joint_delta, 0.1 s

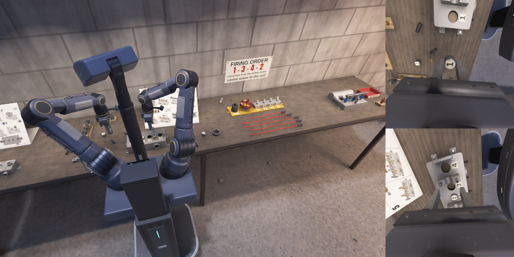R joints -12 29 23 110 -33 59 -24, 379 -49 171, 1 0 -100, -98 18 -1, 50. L joints 39 20 56 114 -39 68 -54, 382 211 194, -1 0 -100, -100 0 1, 29. Torso joints 574. Base. Camera -635 -103 1037, 72 -16 -68, -23 -97 -2

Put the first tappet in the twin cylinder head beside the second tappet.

R565441471546510474494500 L387555499491477521623472 B500500500
